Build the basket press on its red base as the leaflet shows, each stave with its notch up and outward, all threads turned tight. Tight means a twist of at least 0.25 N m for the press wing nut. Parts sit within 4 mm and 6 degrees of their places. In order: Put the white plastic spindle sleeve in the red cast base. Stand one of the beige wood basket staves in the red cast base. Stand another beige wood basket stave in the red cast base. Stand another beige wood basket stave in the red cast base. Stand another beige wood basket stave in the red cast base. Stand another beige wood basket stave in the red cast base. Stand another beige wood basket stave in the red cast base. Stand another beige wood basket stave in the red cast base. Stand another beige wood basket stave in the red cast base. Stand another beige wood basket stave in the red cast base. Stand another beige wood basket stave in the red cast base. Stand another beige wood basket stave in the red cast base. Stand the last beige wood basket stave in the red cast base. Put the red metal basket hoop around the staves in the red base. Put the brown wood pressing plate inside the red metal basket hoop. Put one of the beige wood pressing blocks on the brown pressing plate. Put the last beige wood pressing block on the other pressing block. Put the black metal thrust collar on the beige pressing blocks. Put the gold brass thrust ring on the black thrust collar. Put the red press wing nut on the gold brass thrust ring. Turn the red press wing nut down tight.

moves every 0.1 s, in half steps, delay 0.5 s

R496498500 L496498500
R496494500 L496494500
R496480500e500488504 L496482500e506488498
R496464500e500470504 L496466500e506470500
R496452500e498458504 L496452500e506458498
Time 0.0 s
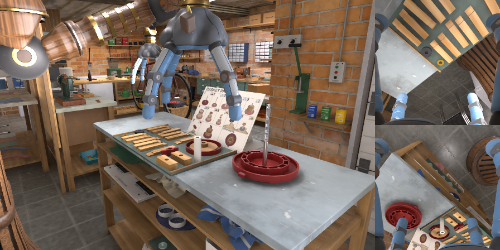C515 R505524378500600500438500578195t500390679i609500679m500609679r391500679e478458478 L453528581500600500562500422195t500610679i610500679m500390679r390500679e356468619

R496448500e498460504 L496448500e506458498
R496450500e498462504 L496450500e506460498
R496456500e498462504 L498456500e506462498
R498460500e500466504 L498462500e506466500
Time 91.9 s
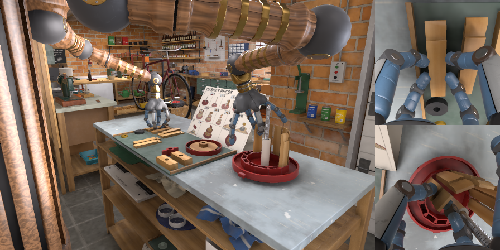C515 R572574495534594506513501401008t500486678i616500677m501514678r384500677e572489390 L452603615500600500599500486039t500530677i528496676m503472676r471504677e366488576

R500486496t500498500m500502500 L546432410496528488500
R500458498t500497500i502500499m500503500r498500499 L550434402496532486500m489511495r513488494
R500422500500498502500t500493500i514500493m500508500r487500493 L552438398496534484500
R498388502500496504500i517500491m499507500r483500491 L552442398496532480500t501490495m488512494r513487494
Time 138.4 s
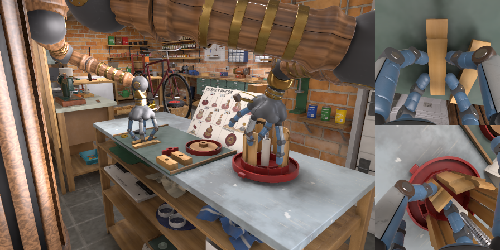C515 R560575464477594526579502562008t500486678i616500677m500514678r385500677e566499342 L441604560500600500600500508040t500530678i530497678m503471677r470503677e345493569

Rt500503498m500496498 L502462496500502500500i485511493m493512495r511492495
Rt500499500m500501500 L508428492498506496500
Rt500499500m500501500 L526408478496520486500i485512493m492511495r511490495
R498494498t500498500m500502500 L546402464492536474500
R496466496t500498500m500502500 L558406456492544468500i485513492r511490495e478482492
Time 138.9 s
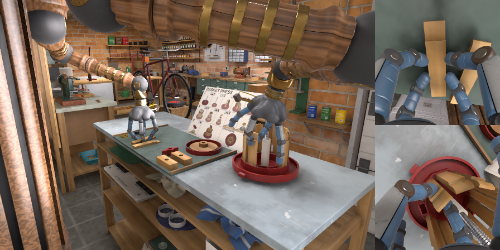C515 R560575464477594526579502562008t500486678i616500677m500514678r385500677e566499342 L441603560501600500600499508038t500530677i530496677m503472676r471503676e344493569

R494434496500506500500t500494499i506500498m500506499r494500497 L566412450494544466500
R494418498494530508500t500493500i515500492m500507500r483500491 L574426444498544464500i485513492m491511495r511489495
R492416502488556518500i517500491r480500488 L582438440500542464500
R492426506486572520500i519500488r483500490 L586450438500540464500
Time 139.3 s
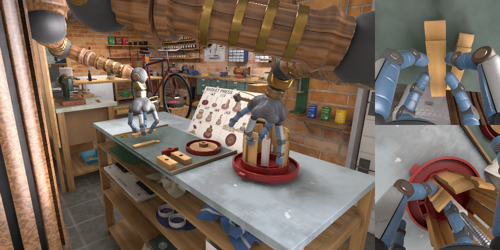C515 R560575464477594526579502562012t500484679i616500677m500516679r385500677e566499342 L446588557508600497600492497038t500530678i530497677m503472676r471503676e340483569

R494438508486578520500i515500489r485500489 L586460438502538466500t501490495m490511495r511488494
R492442508488580520500i512500491r489500491 L584462440504534464500
R492442506488580520500i508500494r492500493 L582460440506534464500
R490440506488580522500 L580458438510532462500t501490495m488511495r511487494
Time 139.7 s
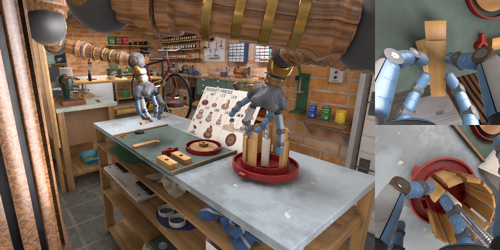C515 R559560463477594527588507548024t500478678i624500673m500521678r375500673e568490340 L462570546530595488588468465039t500530678i530497677m503472676r471503676e340483569

R492440506488580524500 L580456438510532460500
R492440506490582524500i501500499 L582454438512532460500
R492440508490582526500i502500498e502466506 L582452440514528460500
R490442510490582528500e502466510 L576452442514526460500
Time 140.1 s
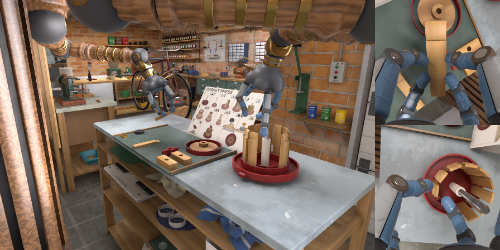C515 R558547466480593530596524489027t500476679i643500660m500523679r358500661e569481340 L481560533548585480564450442039t500530677i530497677m503471676r471502676e347490571

R486452514490582532500e502462512 L560462454512520466500t501490495m487512494r512488494
R482458520492582532500i503500497e502466516 L542472466510514474500
R476466526492582534500e504474520 L522482480506508484500
R470478530492580538500e504476522 L506492492e508514498
